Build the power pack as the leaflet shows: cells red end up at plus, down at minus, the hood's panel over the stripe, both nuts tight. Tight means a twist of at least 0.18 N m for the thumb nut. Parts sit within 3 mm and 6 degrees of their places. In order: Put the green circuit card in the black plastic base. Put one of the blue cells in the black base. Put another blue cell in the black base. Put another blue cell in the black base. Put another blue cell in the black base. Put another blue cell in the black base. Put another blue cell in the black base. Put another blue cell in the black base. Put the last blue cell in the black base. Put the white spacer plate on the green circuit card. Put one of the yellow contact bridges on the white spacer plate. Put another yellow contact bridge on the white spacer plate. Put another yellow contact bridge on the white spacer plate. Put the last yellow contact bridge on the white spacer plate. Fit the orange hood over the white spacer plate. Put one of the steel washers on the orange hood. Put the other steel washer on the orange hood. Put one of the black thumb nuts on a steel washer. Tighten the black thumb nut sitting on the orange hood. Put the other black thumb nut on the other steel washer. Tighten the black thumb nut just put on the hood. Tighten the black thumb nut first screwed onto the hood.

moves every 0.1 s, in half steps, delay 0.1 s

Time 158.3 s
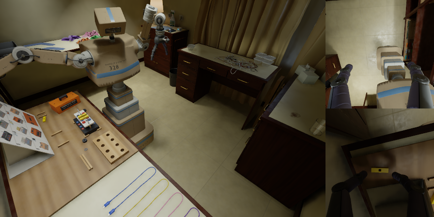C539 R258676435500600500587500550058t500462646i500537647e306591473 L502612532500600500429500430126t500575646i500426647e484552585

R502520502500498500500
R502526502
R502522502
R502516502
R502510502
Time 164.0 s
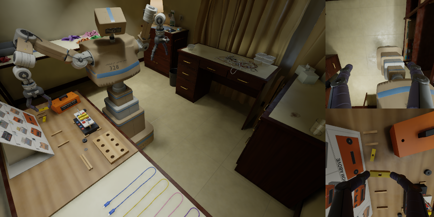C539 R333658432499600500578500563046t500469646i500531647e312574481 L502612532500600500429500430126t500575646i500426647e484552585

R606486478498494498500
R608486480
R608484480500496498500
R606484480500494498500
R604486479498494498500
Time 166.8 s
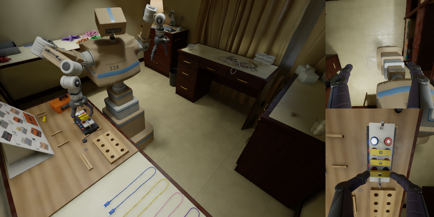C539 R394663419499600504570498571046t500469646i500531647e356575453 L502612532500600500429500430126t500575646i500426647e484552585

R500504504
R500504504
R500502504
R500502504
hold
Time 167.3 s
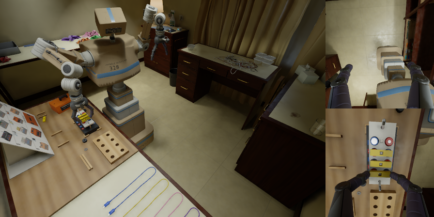C539 R394665419499600504570498571046t500469646i500531647e355576453 L502612532500600500429500430126t500575646i500426647e484552585

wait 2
Rt500503499i500495499
Rt500501500i500499500
Rt500498500i500502500
Rt500496500i500504500
Rt500493500i500506500
hold
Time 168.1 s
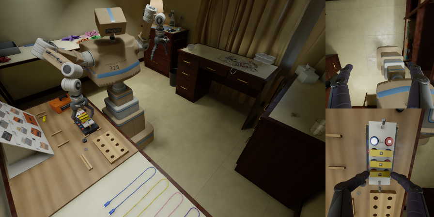C539 R394665420499600504570498571056t500464646i500536647e355576453 L502612532500600500429500430126t500575646i500426647e484552585

Rt500497500i500502500
hold
R500484504
R498464504
R479450507500502500500
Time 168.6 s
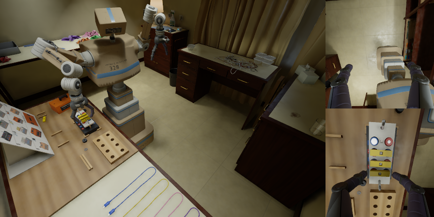C539 R394661420499600503570499571059t500462646i500537647e355574454 L502612532500600500429500430126t500575646i500426647e484552585

R447450514500506500500
R414462522500510500500
R398480525498512500500
R390496526498512502500e419496536
R388508528500512502500e427494545
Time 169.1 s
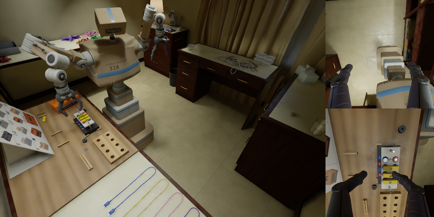C539 R369655424500600502576499565059t500462646i500537647e335572462 L502612532500600500429500430126t500575646i500426647e484552585

R394516528500512502500e435498545
R394526528500514502500e433512541
R392532526498514502500e433522539
R394534526498512502500e439524538
R394534526498512502500
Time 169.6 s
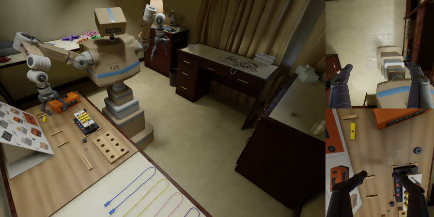C539 R341663430501600501583499555059t500462646i500537647e316576474 L502612532500600500429500430126t500575646i500426647e484552585

R394534528500512502500
R396534527500512502500
R400532525498512502500
R416532520498512502500
R447532514498508504500
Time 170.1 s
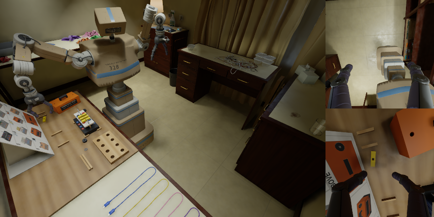C539 R318672435501600501588498547059t500462646i500537647e306580485 L502612532500600500429500430126t500575646i500426647e484552585

R473524508
R492512505
hold
hold
R500496502
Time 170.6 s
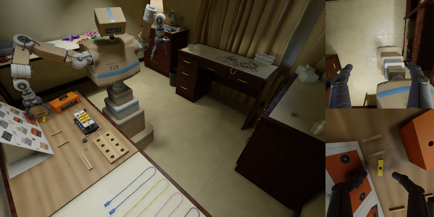C539 R315676436500600500589500545059t500462646i500537647e305581485 L502612532500600500429500430126t500575646i500426647e484552585

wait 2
R501504508t500512500i500488500
R501512512500502498500
R499522510t500512500i500488500
R500526506500500500500i500495500
R502522502t500505499i500493498
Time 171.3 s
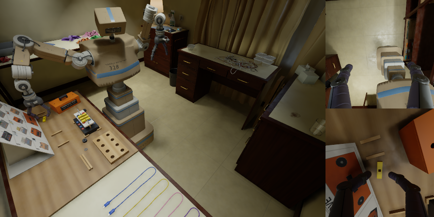C539 R315680438501600500589499545035t500474646i500526647e304583484 L502612532500600500429500430126t500575646i500426647e484552585

R502514502t500505500i500495500
Ri500495500
Rt500503499i500497499
Rt500501500i500498500
Rt500504499i500495499
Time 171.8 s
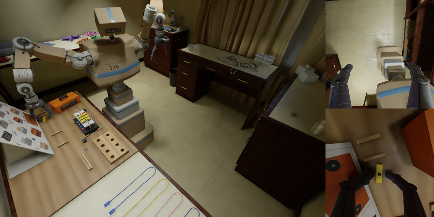C539 R315683437500600500589500545022t500480646i500519646e303584484 L502612532500600500429500430126t500575646i500426647e484552585

Rt500504501i500497501
Ri500496500
Rt500504501i500496501
Rt500505500i500496500
Rt500506499i500496500
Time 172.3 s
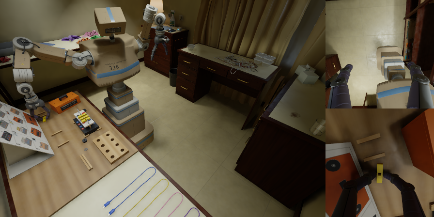C539 R315683437500600500589500545012t500486647i500515647e303584484 L502612532500600500429500430126t500575646i500426647e484552585

Rt500502499i500499499
Rt500504498i500493497
Rt500505498i500490496
hold
Rt500505498
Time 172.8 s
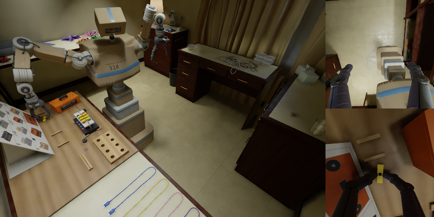C539 R315683437500600500589500545010t500487646i500513646e303584484 L502612532500600500429500430126t500575646i500426647e484552585

hold
Ri500492498
hold
R500494502
R500488502
